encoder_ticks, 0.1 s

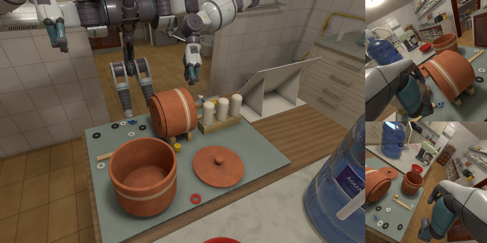R joints 123 80 -66 133 83 -90 51, 535 -334 400, 1 0 -100, 100 0 1, 29, tips 24 24 133, 25 92 135, 9 54 93. L joints 136 57 -114 137 50 -60 83, 597 115 202, 9 -12 -99, -97 20 -12, 20, tips 24 -30 133, 25 -87 135, 9 -54 93. Torso joints 466. Base. Camera 1314 -276 656, -68 35 -64, 44 90 2
3452,2962,1294,3558,2997,1023,2633,29,24,24,133,25,92,135,9,54,93,3591,2700,751,3607,2615,1366,2996,20,24,-30,133,25,-87,135,9,-54,93,466,0,0,2048

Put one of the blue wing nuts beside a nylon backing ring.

3450,2962,1292,3557,2996,1025,2632,29,24,24,133,25,92,134,8,54,93,3548,2706,718,3576,2575,1405,2965,19,24,-30,133,25,-86,135,9,-54,93,467,0,0,2048
